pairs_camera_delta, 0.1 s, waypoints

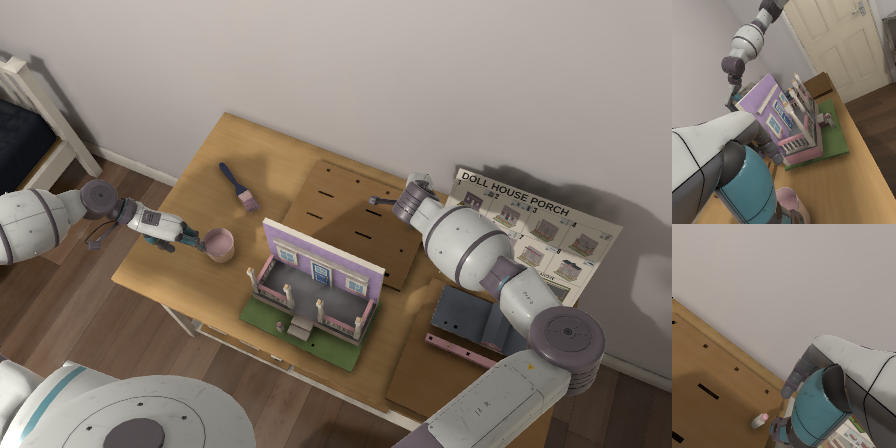R 208 -45 1444, 4 46 89, 35 -84 41, 16, tips 21 33 153, 23 84 155, 8 55 93. L -391 61 1388, 26 45 85, -96 3 27, 46, tips 21 -12 153, 21 -103 154, 9 -54 93. Base. Camera 1441, 0 -45 -89

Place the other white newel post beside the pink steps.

R: position x=+18 y=+10 z=+48 rotation rx=+0.7 ry=+1.8 rz=+8.0 grip=-1 thumb thumb_x=+0 thumb_y=+0 thumb_z=+0 index index_x=+0 index_y=+0 index_z=+0 middle middle_x=+0 middle_y=+0 middle_z=-1 | L: position x=+1 y=+1 z=+0 rotation rx=+0.1 ry=+0.2 rz=+0.2 grip=+1 index index_x=+0 index_y=+0 index_z=+0 middle middle_x=+0 middle_y=+0 middle_z=-1 | base forward=+0 left=+0 turn_left=+0.0
